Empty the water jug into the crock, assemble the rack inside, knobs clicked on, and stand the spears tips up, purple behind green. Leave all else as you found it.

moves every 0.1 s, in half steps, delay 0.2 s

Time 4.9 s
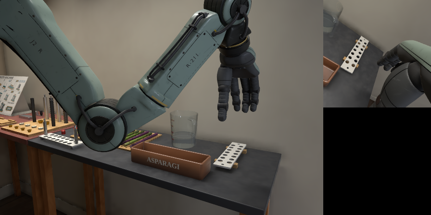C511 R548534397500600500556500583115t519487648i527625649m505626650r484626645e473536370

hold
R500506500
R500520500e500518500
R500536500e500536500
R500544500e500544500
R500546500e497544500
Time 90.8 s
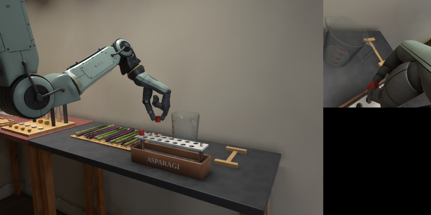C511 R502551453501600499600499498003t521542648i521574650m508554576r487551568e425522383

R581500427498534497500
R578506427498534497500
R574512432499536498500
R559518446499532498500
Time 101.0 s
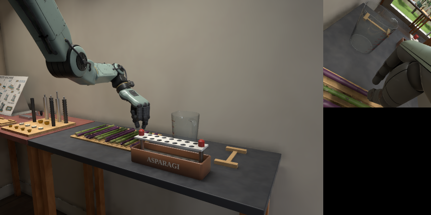C511 R477570500503600498582496442003t519540649i521572651m508552589r487549580e429502432

R517500490500504500500 B500500510
R519500488500504500500 B500500511
R520500490500504500500 B500500511
R520500490500504500500 B500500512
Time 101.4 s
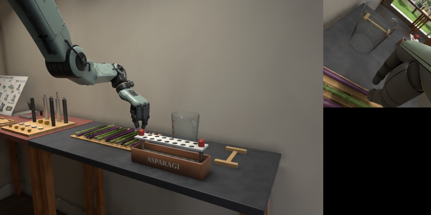C511 R477571500503600498582497442003t519540649i521572651m508552589r487549580e429502432

R523498490500504500500 B500500513
R524500489500506500500 B500500514
R525500486500506500500 B500500514
R526500485499504498500 B500500515
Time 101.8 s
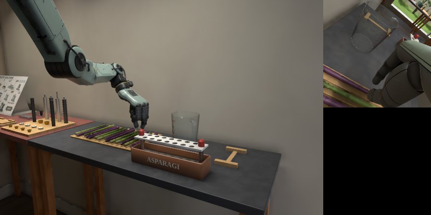C511 R476570500503600498582497443003t519540649i521572651m508552589r487549580e428502432

R529500486499506498500 B500500515
R529500486500506500500 B500500516
R531500484500506500500 B500500517
R532500483500506500500 B500500517
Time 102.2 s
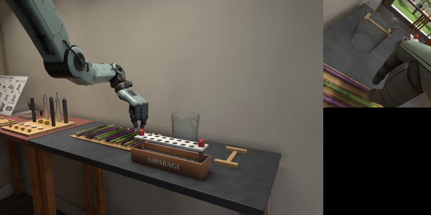C511 R476570501503600498582496443003t519540649i521572651m508552589r487549580e427503432

R532498483500506500500 B500500517
R534500482500508500500 B500500518
R535500484500508500500 B500500519
R537500482500506500500 B500500520
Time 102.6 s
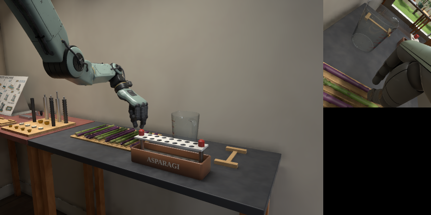C511 R475570501503600498582497444003t519540649i521572651m508552589r487549580e426503433

R537500482499506498500 B500500520
R540500480500508497500 B500500520
R540498480502508499500 B500500520
R540500477500508500500 B500500521
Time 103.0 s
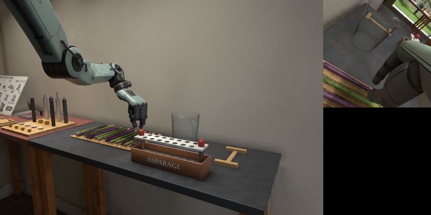C511 R474571501503600498583496444003t519540649i521572651m508552589r487549580e425503433

R542500479500508500500 B500500522
R542500479500510500500 B500500522
R542500479499510498500 B500500522
R544500479499508498500 B500500523
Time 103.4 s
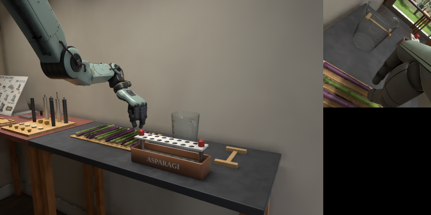C511 R474570501503600499583497444003t519540649i521572651m508552589r487549580e425503433

R546498478500508500500 B500500523
R546498478500508500500 B500500523
R546500475500510500500 B500500524
R546500475500510500500 B500500524
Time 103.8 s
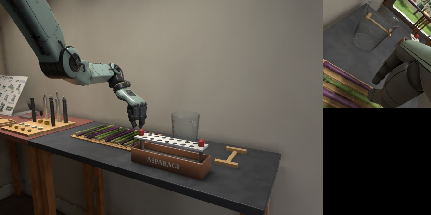C511 R474570501503600498583497444003t519540649i521572651m508552589r487549580e424503433

R548500477499510498500 B500500524
R548500477499510498500 B500500524
R548500477500510500500 B500500524
R549500476500508500500 B500500525
